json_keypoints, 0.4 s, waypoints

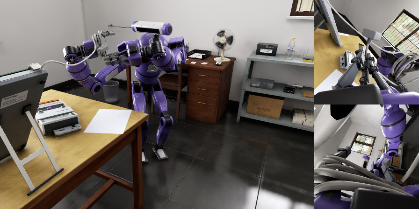R 484 -336 1179, -2 98 20, -1 20 -98, 100. L 676 -394 1129, -14 -98 -17, -66 -4 75, 2. Camera 1815 -473 1376, -88 26 -40, 28 96 1
{"right": {"points": [486.5, -453.3, 1154.1, 484.3, -348.1, 1237.6, 483.0, -323.6, 1119.7]}, "left": {"points": [692.1, -277.3, 1149.4, 668.5, -394.9, 1137.4, 683.0, -394.0, 1120.9]}}

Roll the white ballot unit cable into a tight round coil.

{"right": {"points": [479.5, -455.4, 1147.3, 476.8, -350.3, 1233.8, 472.8, -325.3, 1107.8]}, "left": {"points": [673.7, -281.3, 1193.4, 647.4, -397.4, 1175.2, 664.7, -397.9, 1164.6]}}
